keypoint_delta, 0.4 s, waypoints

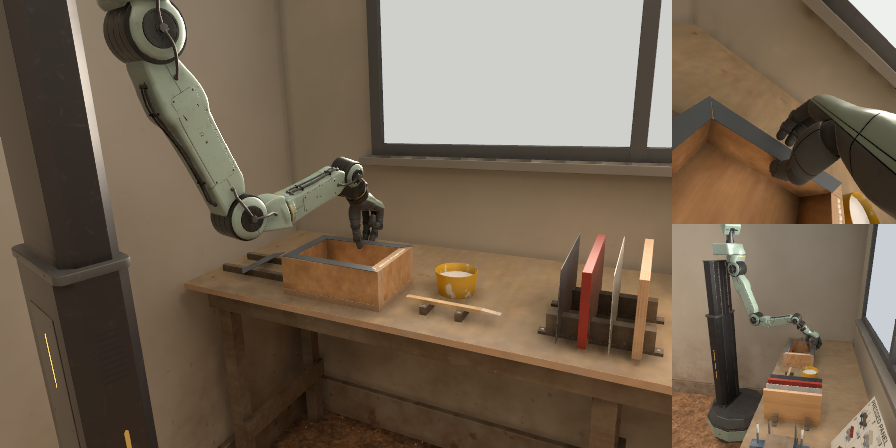R 58 462 1487, -1 100 5, 51 -4 86, 37, tips 19 27 149, 31 83 150, 8 83 150, -14 51 68. Base. Camera 580, -1 27 96, 100 6 0

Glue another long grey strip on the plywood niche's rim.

R502481483493499496497500504t500499500i500501500m500502500r500498511
